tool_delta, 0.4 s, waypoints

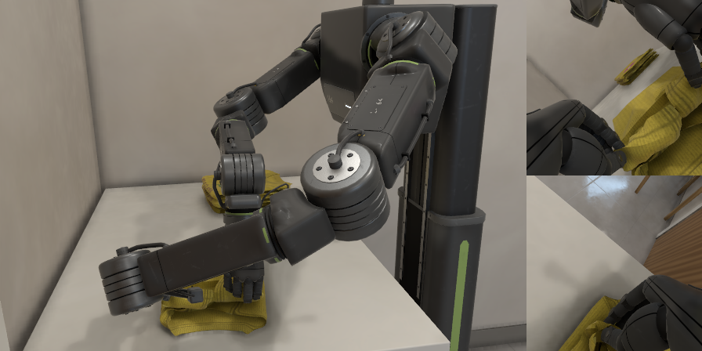R -26 415 736, -3 90 43, 5 43 -90, 0, tips 13 37 102, 16 50 106, 3 49 105, -11 42 103, -23 43 92. L -170 412 716, -3 90 44, 5 44 -89, 0, tips 14 -39 102, 16 -50 106, 3 -46 104, -10 -43 103, -23 -44 92. Base. Camera 464, -1 28 96, 100 2 0

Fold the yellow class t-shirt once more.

R500502499497500500500t502516492i500486495m501493497r500503500l500504500 L500503499496501500500t500495498i501509497m501500500r500497500l499497500 B499500500
